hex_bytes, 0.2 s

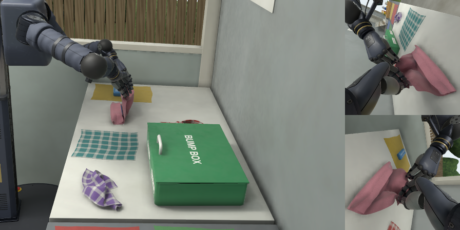R -166 708 1858, 53 85 6, -12 0 99, 0, tips 19 48 123, 21 62 124, 5 49 126, -12 51 121, -28 53 109. L -182 708 1971, 53 84 10, -19 0 98, 0, tips 18 -46 124, 22 -59 125, 5 -51 126, -12 -50 121, -27 -52 109. Base. Camera 832, 3 39 92, 100 -8 0

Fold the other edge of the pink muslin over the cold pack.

8EF7F17B27F473680CFFF8008008008008008008008008008008008008008008008F080C7AC7F873D814FFF800800800800800800800800800800800800800800800800800800
